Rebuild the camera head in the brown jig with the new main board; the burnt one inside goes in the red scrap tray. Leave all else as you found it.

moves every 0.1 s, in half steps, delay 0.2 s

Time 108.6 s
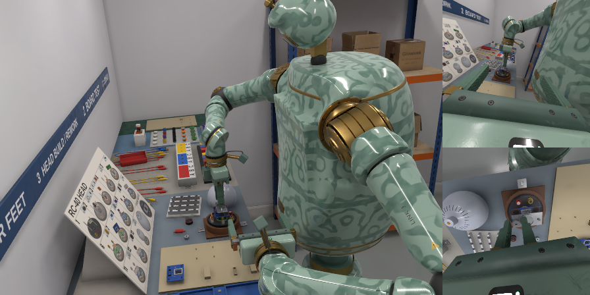C522 R489658530502600499501499400022e497596603 L512626452486500599599500514110e581608365

R500498500500618500500
R500500500500582500500
R501500498500536500500
hold
hold
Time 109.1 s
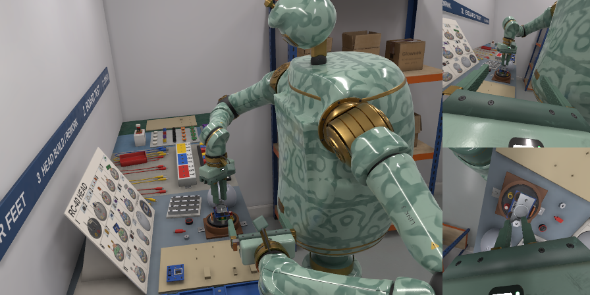C522 R489658530501600498422500437022e500602603 L512626452486500599599500514110e581608365

R500500500500498500488
hold
R500500500500498500500
R502502501500462500500
R502502501500414500500
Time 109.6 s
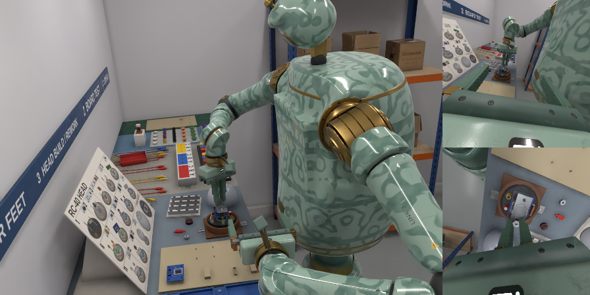C522 R488658530501600498422500438014e500602603 L512626452486500599599500514110e581608365

R502504501503386500500
R502504501502378501500
R502504501500378500500
R502504501498378499500
R502502501500378500500
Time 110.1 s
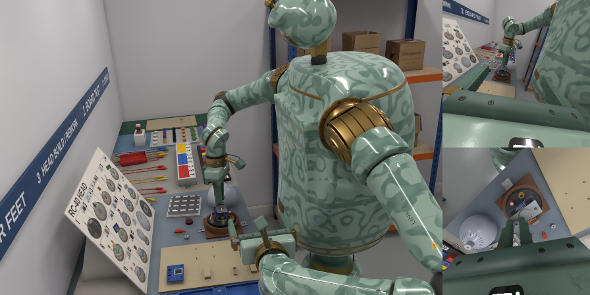C522 R489658530501600500492500400014e496595602 L512626452486500599599500514110e581608365

R502502501500376500500
R502502501500376500500e481464495
R500502503501378498500
R500502503501378498500
R500502500500378500500
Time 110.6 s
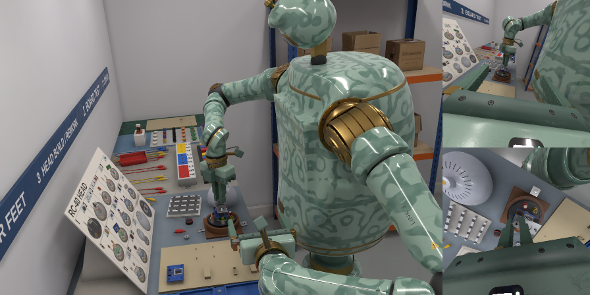C522 R488658531501600501590499457014e491586601 L512626452486500599599500514110e581608365

R500502500500378500500
R500502500500378500500
R500502500501378498500
R500502500501378498500
R500502500500378500500
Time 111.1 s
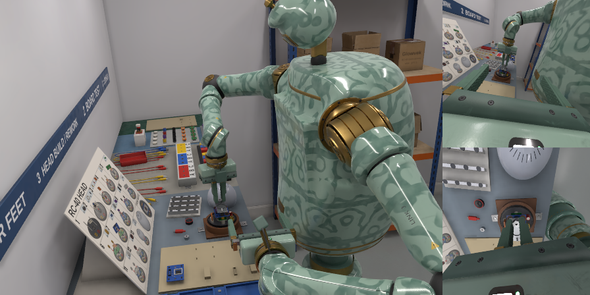C522 R488658531500600501586500551014e488578599 L512626452486500599599500514110e581608365

R500502500500378500500e484460482
R500502500502378501500
R500502500502378501500
R501502498501378498500
R501502498501378498500e490478487
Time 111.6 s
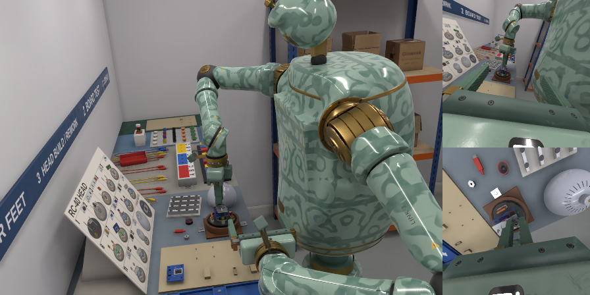C522 R488658531499600500494499600014e484569595 L512626452486500599599500514110e581608365

R501500498502378501500
R501500498500382500500
R500500500500418500500
R500498500500464500500
hold
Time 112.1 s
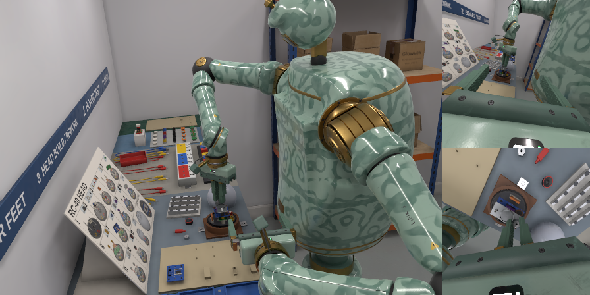C522 R488658530500600499408500540014e481561590 L512626452486500599599500514110e581608365

hold
R500500500500500500510
R500500500502500501508
R502498501500502500500
R502498501500534500500
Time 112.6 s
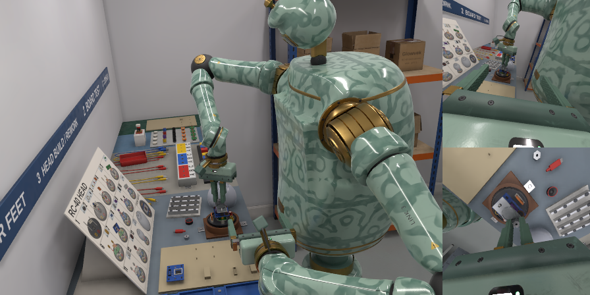C522 R488658531500600500407500537024e481561589 L512626452486500599599500514110e581608364

R502500501500582500500
R502500501500612500500
R499500502499620502500
R499500502499622502500
R500500500499622502500
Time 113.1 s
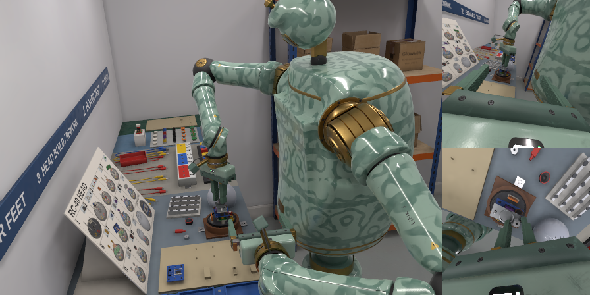C522 R488658531499600500443499582022e484567594 L512626452486500599599500514110e581608364

R502500501500622500500
R502500501500622500500
R502500501500622500500
R502500501500622500500
R502500501499622502500
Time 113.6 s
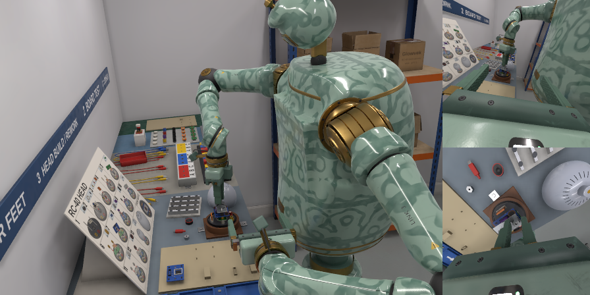C522 R488658531499600502547499588022e487577598 L512626452486500599599500514110e581608364

R502500501499622502500
R503500500500622500500
R501500498500620500500
R501500498500620500500
R500500500500622500500
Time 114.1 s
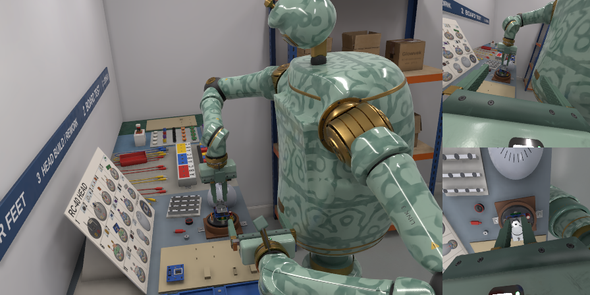C522 R488658531501600502600499499022e491586601 L512626452486500599599500514110e581608364

R500500500500622500500
R500500500502622501500
R501500498502622501500
R501500498500620500500
R501500498500620500500
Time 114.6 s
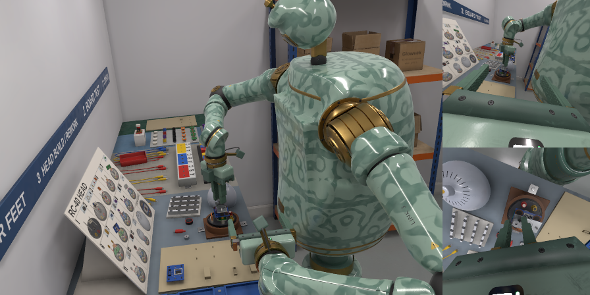C522 R488658531502600501545500411022e495594602 L512626452486500599599500514110e581608364

R500500500502622501500
R498500499502622501500
R498500499500620500500
R500500500500588500500
R502500501500540500500
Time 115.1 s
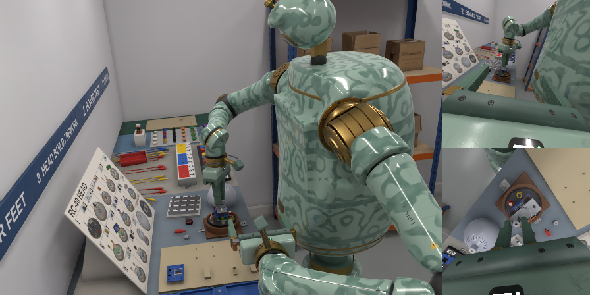C522 R488658530502600499442501419022e500603602 L512626452486500599599500514110e581608364

hold
hold
R501498498500500500488
hold
hold
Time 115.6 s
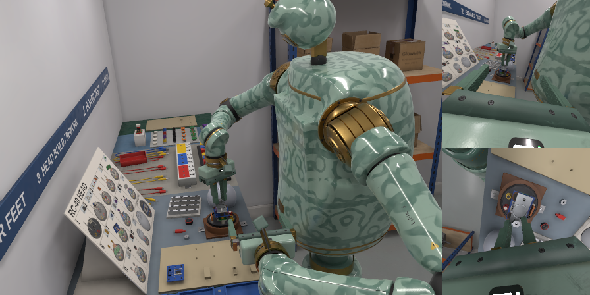C522 R488658530502600499421501438022e501604602 L512626452486500599599500514110e581608364

R500500500
R500500500500498500500
R500500500500464500500
R502502501500418500500
R502502501500388500500
R502502501500380500500
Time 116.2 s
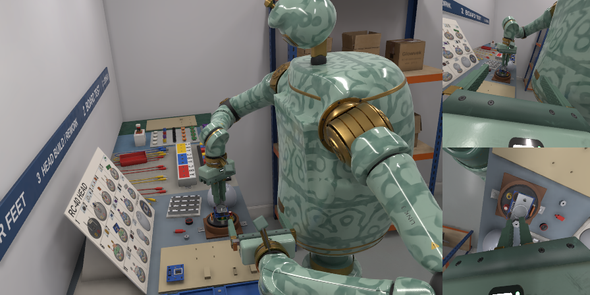C522 R488658530502600499433500426014e500602602 L512626452486500599599500514110e581608365

R502502501500378500500
R502502501500378500500
R502502501500378500500
R502502501500378500500
R502502501500378500500
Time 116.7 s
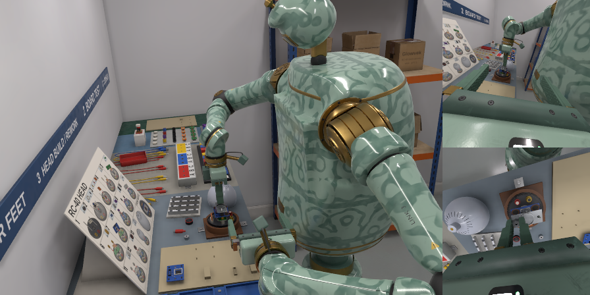C522 R488658530502600501533500406014e495594602 L512626452486500599599500514110e581608365

R502502501500378500500
R502502501500378500500
R502502501500378500500e482464493
R500502500501378498500
R500502500501378498500
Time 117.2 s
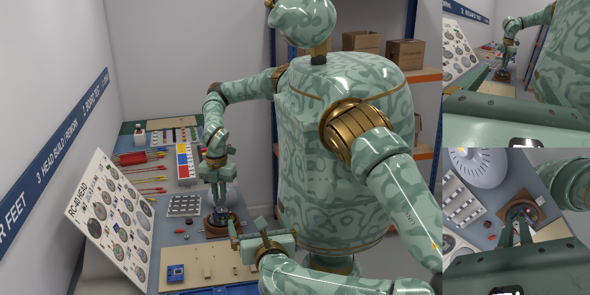C522 R488658531500600501599500486014e491586601 L512626452486500599599500514110e581608364

R500502500501378498500
R500502500500378500500
R500502500500378500500
R500502500500378500500
R500502500501378498500
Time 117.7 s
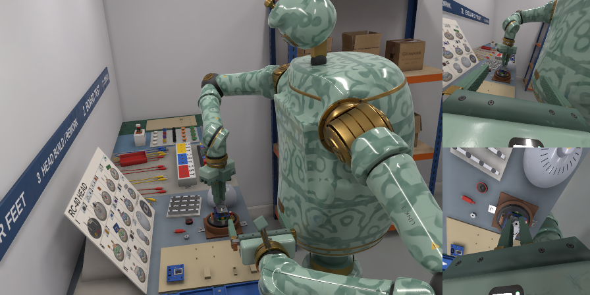C522 R488658531499600501549500587014e487577598 L512626452486500599599500514110e581608364

R500502500503378500500
R500502500502378501500
R500502500500378500500
R501500498500378500500
R503500500500380500500
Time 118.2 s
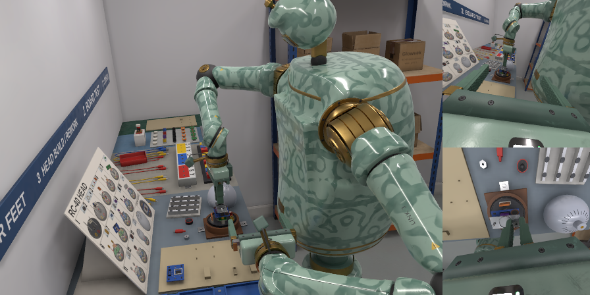C522 R488658531499600500455499589014e484568594 L512626452486500599599500514110e581608364

R501498498500412500500
R500496500500460500500
R500494500
R502496501500500500500
hold
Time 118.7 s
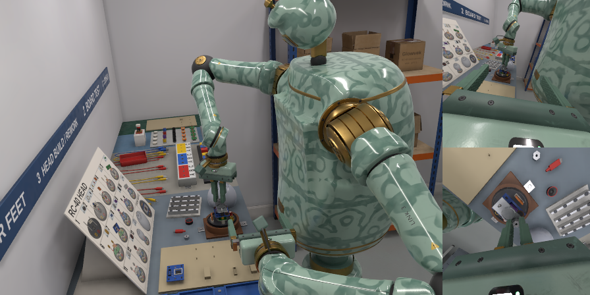C522 R488658530499600499407500537014e482562591 L512626452486500599599500514110e581608364

hold
R500490500
R497482497500504500500
R485476490500530500500
R468478482500558500500
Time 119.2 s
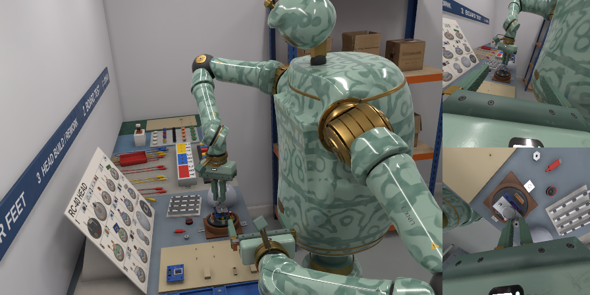C522 R488655530499600499407500538014e482560591 L512626452486500599599500514110e581608364

R455488476500580500500
R449500471500590500500
R447508470500596500500
R446514472499596502500
R447518473499596502500
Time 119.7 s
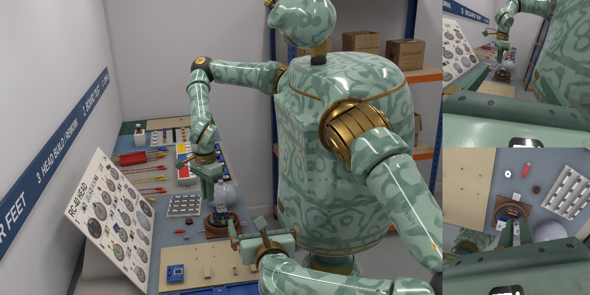C522 R475654523500600501461499592014e480564588 L512626452486500599599500514110e581608364

R447520473499596502500
R447524470500596503500
R447528470500596503500
R449532471500594500500
R447538473499594502500
